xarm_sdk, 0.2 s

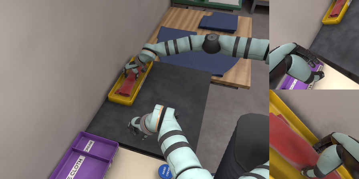R 742 -187 888, 0 -1 -100, 100 3 0, 38, tips 11 8 104, 17 59 106, 3 59 106. L 526 219 1002, 0 0 -100, -95 33 1, 19, tips 13 -24 104, 18 -55 106, 4 -55 105. Base. Camera 340 679 1695, 29 -67 -68, -92 -39 -2
right.set_servo_cartesian([741.5, -187.0, 888.4, -180.0, 0.3, 91.9])
right.set_gripper_position(401)
right.move_thumb(11.5, 8.4, 104.2)
right.move_index(17.5, 58.7, 105.8)
right.move_middle(3.1, 59.3, 105.7)
left.set_servo_cartesian([526.1, 219.3, 1001.9, 179.7, 0.2, -109.0])
left.set_gripper_position(197)
left.move_thumb(12.7, -23.6, 104.2)
left.move_index(17.8, -54.7, 105.5)
left.move_middle(3.6, -55.1, 104.8)
base.move(0.0, 0.0, 0.0)

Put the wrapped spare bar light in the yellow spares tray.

right.set_servo_cartesian([741.3, -186.6, 887.8, -180.0, 0.2, 91.9])
right.set_gripper_position(247)
right.move_thumb(13.5, 17.4, 104.2)
right.move_index(17.5, 61.7, 105.8)
right.move_middle(3.1, 64.3, 105.7)
left.set_servo_cartesian([526.0, 219.5, 1001.7, 179.7, 0.1, -109.0])
left.set_gripper_position(202)
left.move_thumb(13.1, -23.2, 104.0)
base.move(0.0, 0.1, 0.0)
